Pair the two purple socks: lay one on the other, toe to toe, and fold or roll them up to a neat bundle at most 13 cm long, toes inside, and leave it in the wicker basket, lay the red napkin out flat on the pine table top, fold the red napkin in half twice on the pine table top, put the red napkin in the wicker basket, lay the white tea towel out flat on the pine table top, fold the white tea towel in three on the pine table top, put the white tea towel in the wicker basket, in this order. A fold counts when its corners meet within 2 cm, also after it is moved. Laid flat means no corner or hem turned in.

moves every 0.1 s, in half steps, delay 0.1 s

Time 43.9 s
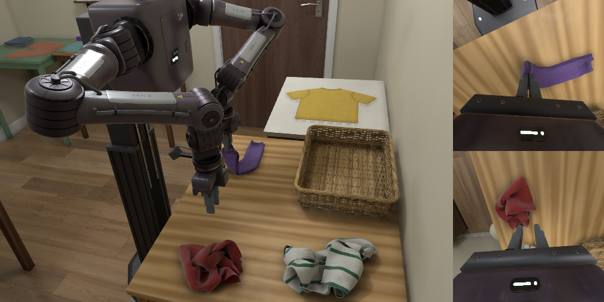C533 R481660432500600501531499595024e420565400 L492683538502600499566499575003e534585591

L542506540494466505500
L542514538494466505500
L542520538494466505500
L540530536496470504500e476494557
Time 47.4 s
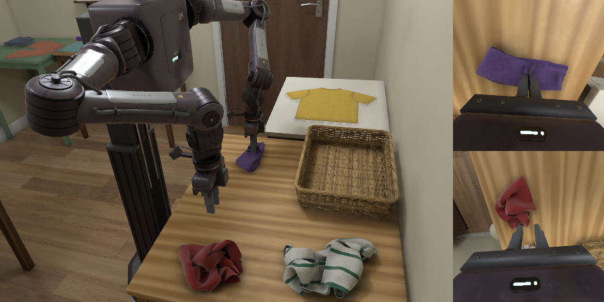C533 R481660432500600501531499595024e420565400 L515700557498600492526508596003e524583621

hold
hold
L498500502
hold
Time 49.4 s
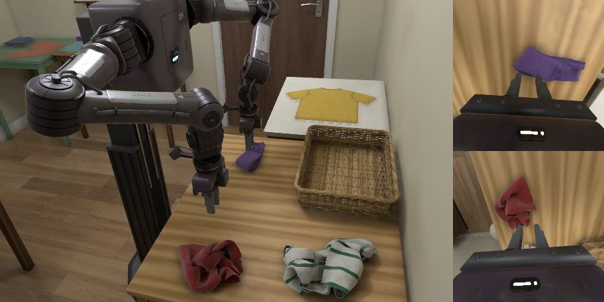C533 R481660432500600501531499595024e420565400 L509685538498600492525508596030e532582606

L488502477
hold
hold
L500500502
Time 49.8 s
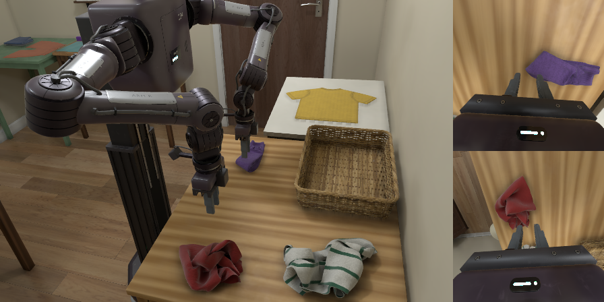C533 R481660432500600501531499595024e420565400 L506686531498600492525508596034e533584599

hold
hold
hold
hold
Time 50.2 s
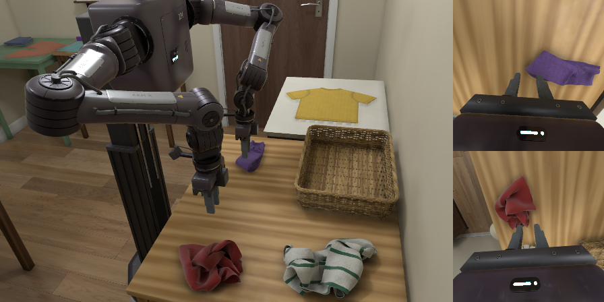C533 R481660432500600501531499595024e420565400 L506686531498600492525508596034e533585599

L497504506502512500500
L495510509504522498500
L493514509504530496500
L491516509506534495500
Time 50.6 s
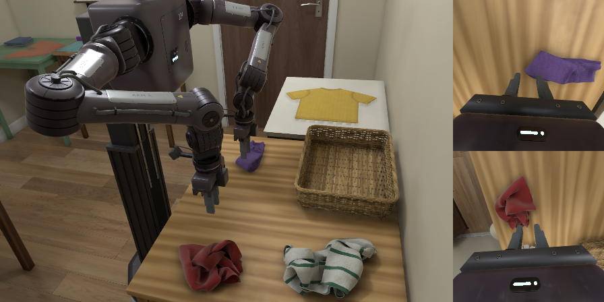C533 R481660432500600501531499595024e420565400 L506688532498600494536506593034e533585598

L491518511506536497500e505498473
L491518511506536497503
L493516511506536495500
L491518511506536495500
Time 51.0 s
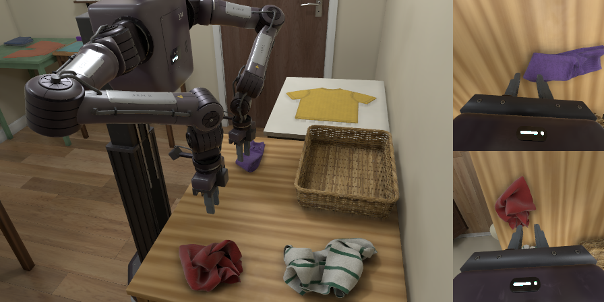C533 R481660432500600501531499595024e420565400 L504692534500600499560501580034e534585592

L491520511504534498500
L493524509504530498500
L495530507504522498500
L494534505502512498500
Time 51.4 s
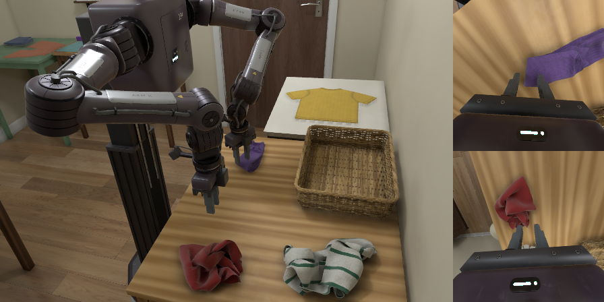C533 R481660432500600501531499595024e420565400 L503697535503600502578497563037e534586588

L496534504500506498500
L498528502
L500518502
L500512502
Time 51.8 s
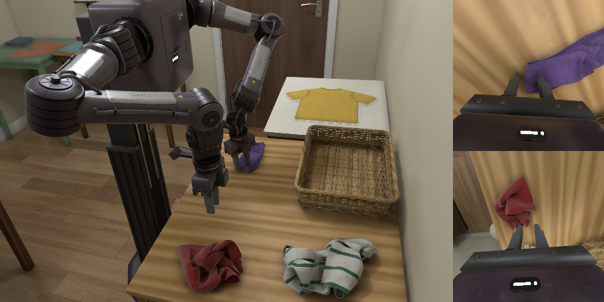C533 R481660432500600501531499595024e420565400 L502703536504600503581495559037e533590585

L500512502498498502463
hold
hold
L496510502498500502500
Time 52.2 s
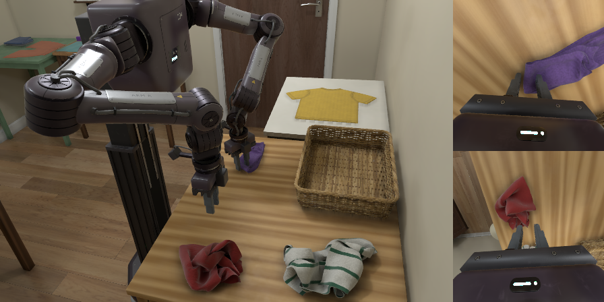C533 R481660432500600501531499595024e420565400 L503703536504600503580495559024e533590585

L492512501
hold
hold
hold
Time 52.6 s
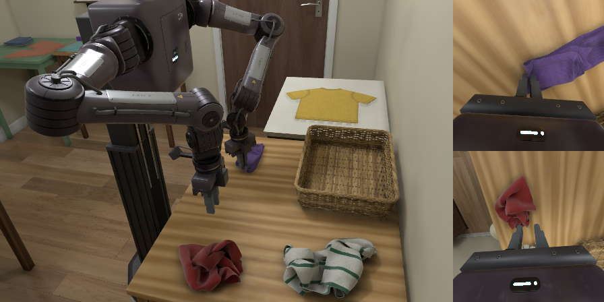C533 R481660432500600501531499595024e420565400 L503703536505600503580494559005e533590585

hold
L497490510498488504500
L500466518498476504500
L507448527498468502500
L512438533498464500500e505458550
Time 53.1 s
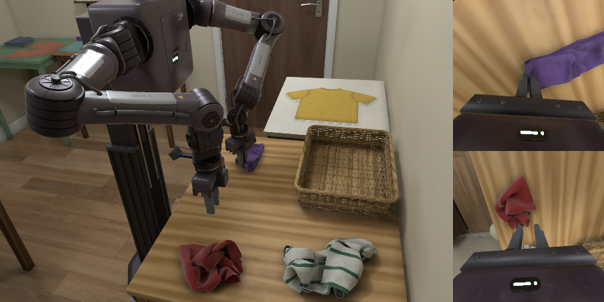C533 R481660432500600501531499595024e420565400 L503700537503600503575496566005e534589589

L514440535498462500500e502458552
L514448537500462500500
L514456539500462500500
L516466540498464500500
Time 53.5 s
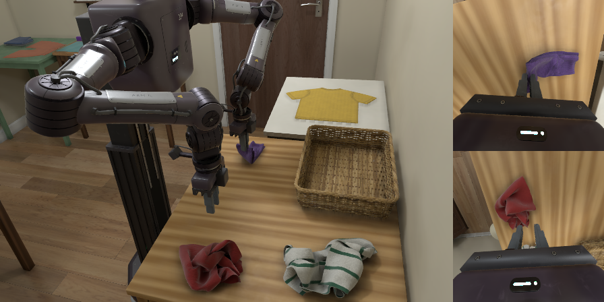C533 R481660432500600501531499595024e420565400 L506687545502600502554497584005e534580601

L517476542498464502500
L517484544498462502500
L517494544498462500500
L517506542500462500500
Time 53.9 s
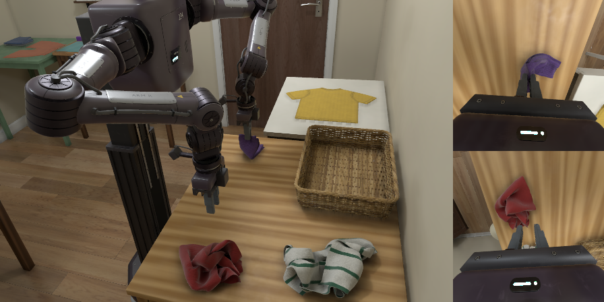C533 R481660432500600501531499595024e420565400 L510681554500600501528499596005e529576615

L516518540500464500500
L516526540500468500500
L514536539498476500500
L514542535498484500500
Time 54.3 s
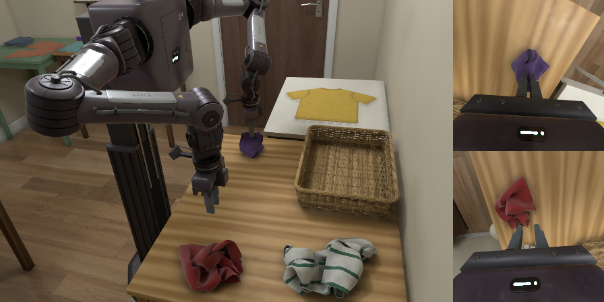C533 R481660432500600501531499595024e420565400 L514685562500600501501499600005e523576625

L511542529500492500500
L506538521
L503528514e502506496
L501516508e504502496
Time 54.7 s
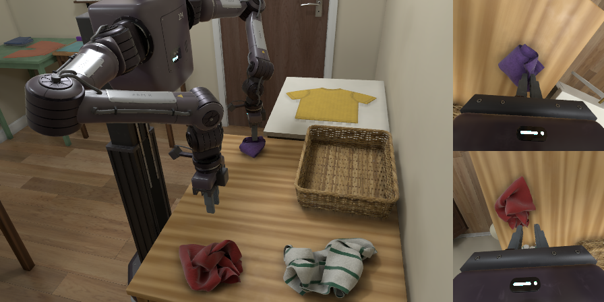C533 R481660432500600501531500595024e420565400 L517694569499600500494500600005e520579628

L500506504e502500500
L500502502e502500498
hold
hold
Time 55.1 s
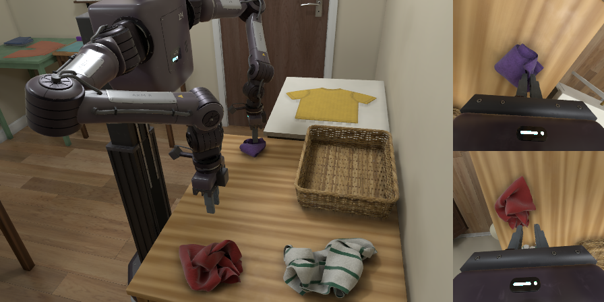C533 R481660432500600501531499595024e420565400 L517696570500600500494500600005e520579628

L498500500500500498530
hold
L498498502500498500500
hold
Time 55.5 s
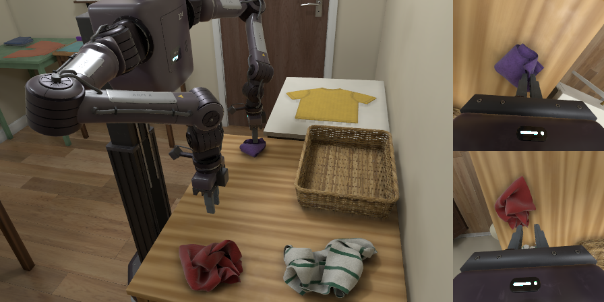C533 R481660432500600501531499595024e420565400 L517696570500600500494500600005e520579628

hold
hold
hold
hold
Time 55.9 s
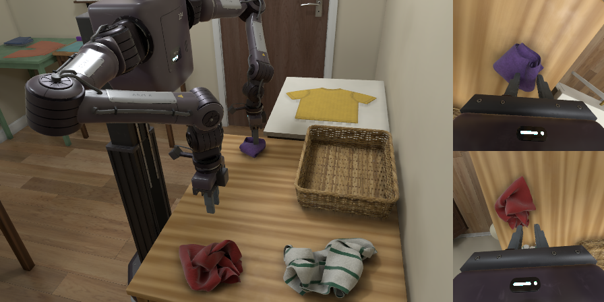C533 R481660432500600501531500595024e420565400 L517696570500600500493500600035e520579628

hold
L503494510
L506486519e482496522
L506472521e475492531
L506460519500498500505e475486531
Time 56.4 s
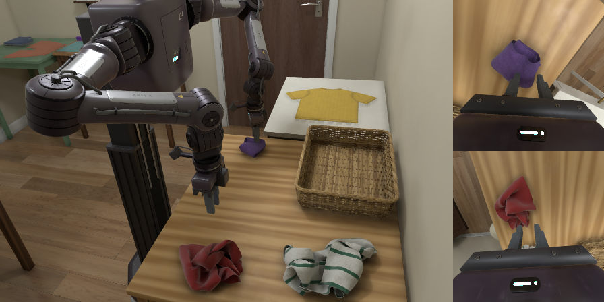C533 R481660432500600501531499595024e420565400 L518694572500600500493500600035e518578631

L503456510500492500500e482486520
L498460500500486500514e493484511
L495472492500478500500e500492502
L495484490500470500518e504500496
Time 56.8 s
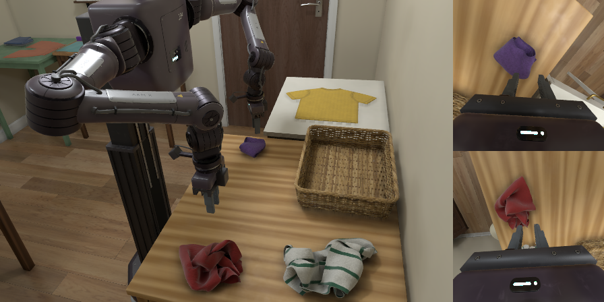C533 R481660432500600501531500595024e420565400 L519685574500600500485500599047e514575636

L493492491500464500500
L493494491500464500510
L493494491500464500500
L495492490500464500510
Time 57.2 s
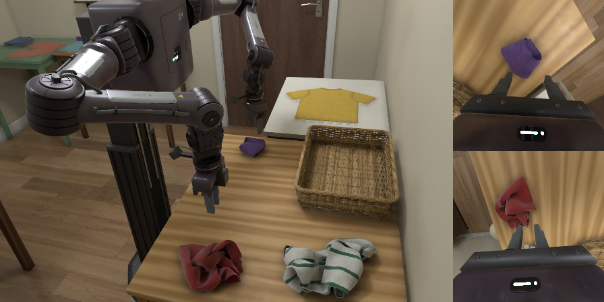C533 R481660432500600501531500595024e420565400 L518683571500600500460500592069e514575635

L493492491500464500500
L493494489500462500510
L493494491500462500500
L495494490500464500510
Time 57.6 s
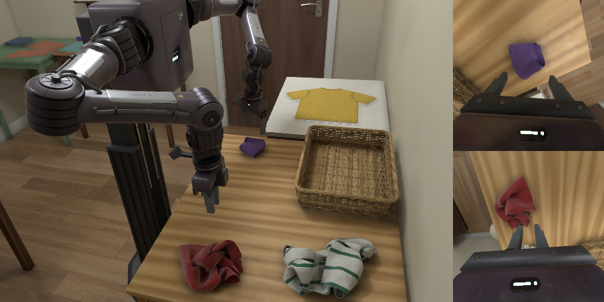C533 R481660432500600501531500595024e420565400 L517682569500600500435500576089e515576634

L495492488500464500500
L493492491500464500508
L493494493500466500500e509498491
L493494493500470500503
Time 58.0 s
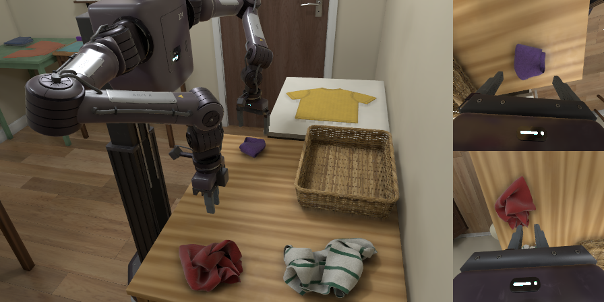C533 R481660432500600501531500595024e420565400 L516680566500600500417500555107e516577633

L495496492500478500500
L498498496500486500500
L498498500
L498498502500498500500
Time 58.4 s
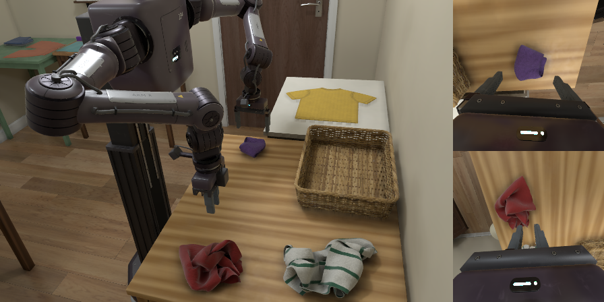C533 R481660432500600501531499595024e420565400 L515680565500600500409500542110e518577631

hold
hold
L498522500
L496546500
L494562501
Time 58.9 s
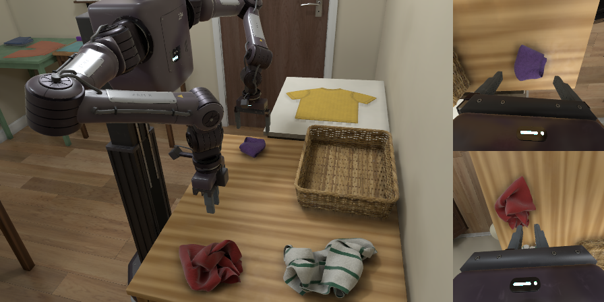C533 R481660432500600501531499595024e420565400 L515682565500600500409500542110e518578631

L494568501
L494564503
L496554502e508520483
L498544500
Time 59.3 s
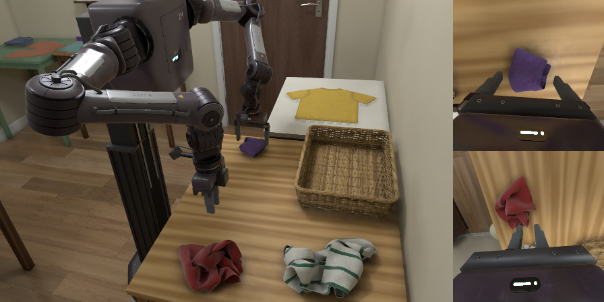C533 R481660432500600501531500595024e420565400 L514696565500600501409499542110e519585628

L500534500
L498524500
L498514500
hold
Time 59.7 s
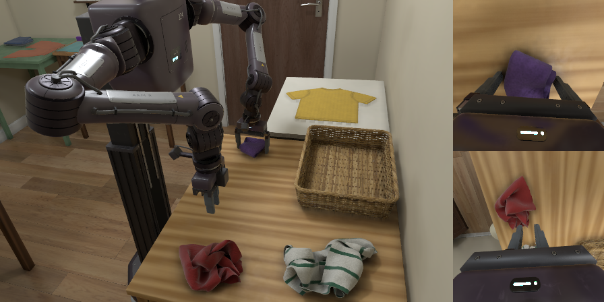C533 R481660432500600501531499595024e420565400 L514704565500600501409499542110e520588624

hold
hold
L498502502500500500460
L498502502500500500460
L498502502500500500460
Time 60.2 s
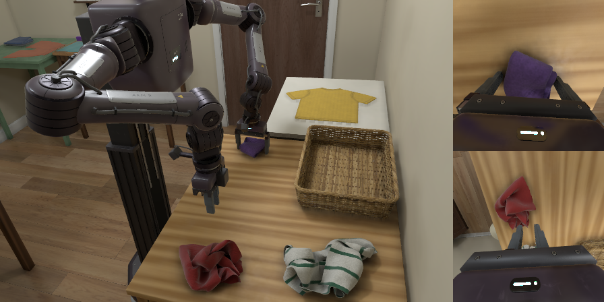C533 R481660432500600501531499595024e420565400 L514705565500600500409500542109e520588625

L498502502500500500460
L498502502500500500460
L498502502500500500490
L498502502500500500490
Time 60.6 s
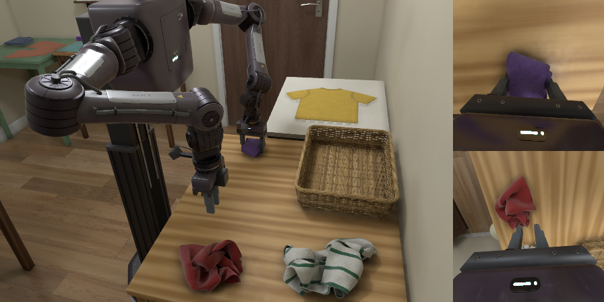C533 R481660432500600501531499595024e420565400 L514705565500600500409500542069e520588625

L498502502500500500490
L500502500500500500490
L500502500500500500490
L500502500500500500490
L500502500500500500490
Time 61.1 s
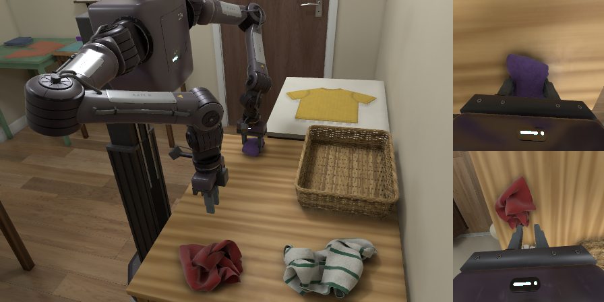C533 R481660432500600501531499595024e420565400 L514705565500600500409500542052e520588625

hold
L498502502500500500490
L498502502500500500490
L498502502500500500490
